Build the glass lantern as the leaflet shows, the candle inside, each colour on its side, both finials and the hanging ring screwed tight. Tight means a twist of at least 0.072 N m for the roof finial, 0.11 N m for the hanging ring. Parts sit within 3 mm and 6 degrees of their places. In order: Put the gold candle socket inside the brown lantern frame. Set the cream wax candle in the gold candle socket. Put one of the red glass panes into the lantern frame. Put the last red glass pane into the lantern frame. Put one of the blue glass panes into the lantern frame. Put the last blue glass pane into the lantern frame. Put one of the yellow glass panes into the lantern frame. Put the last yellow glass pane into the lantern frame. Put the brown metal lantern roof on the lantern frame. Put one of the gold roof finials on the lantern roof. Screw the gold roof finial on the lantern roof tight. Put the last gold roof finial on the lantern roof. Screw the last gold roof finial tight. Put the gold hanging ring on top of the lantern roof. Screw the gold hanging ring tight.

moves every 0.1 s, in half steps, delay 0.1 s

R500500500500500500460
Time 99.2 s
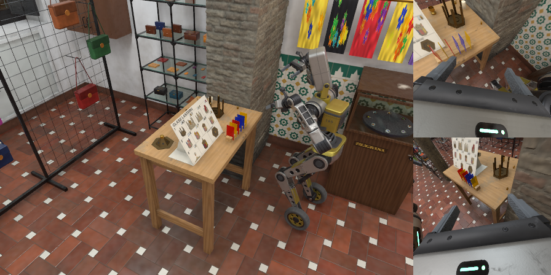C536 R648725751419549466461500592110e718757802 L610733646474563573596509526110e662747567

R501506503504498498460
R500516507507498495460
R500530512513496489500
R499546518522492483500
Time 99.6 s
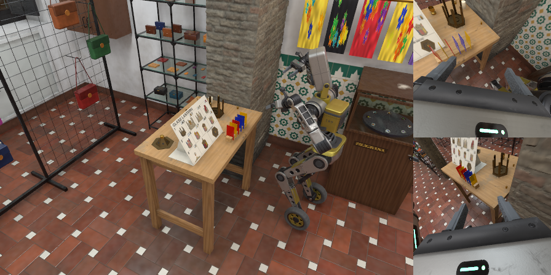C536 R648727752421552467460497592068e718757802 L610733646474563573596509526110e662747567

R499554522528490479500
R500556523529492478500
R502554524528492479500
R502554524528490479500
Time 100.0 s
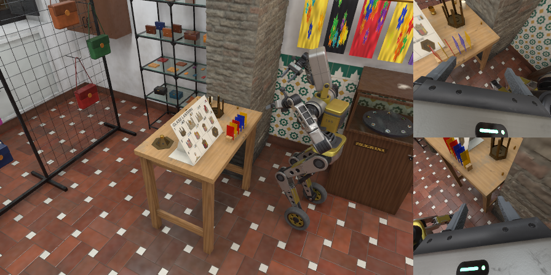C536 R648740757434571476451484586068e718757802 L610733646474563573596509527110e662747567

R501556526529490478500e510484503
R501554526529492478500e516474505
R503552527528492479500e512476503
R501554526526490478500e512472503
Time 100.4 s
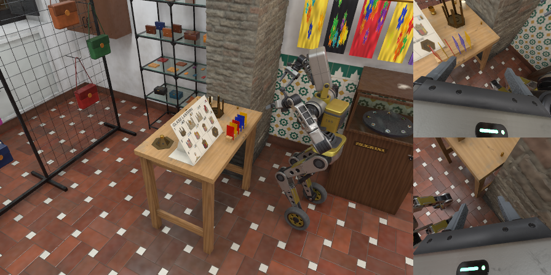C536 R648751762447584488443476579068e719754802 L610733646474563573596509526110e662747567

R501554526527490477500e503474502
R503552527529492478500e501476498
R502550524528492479500e497480501
R502546524527492481500e493488500
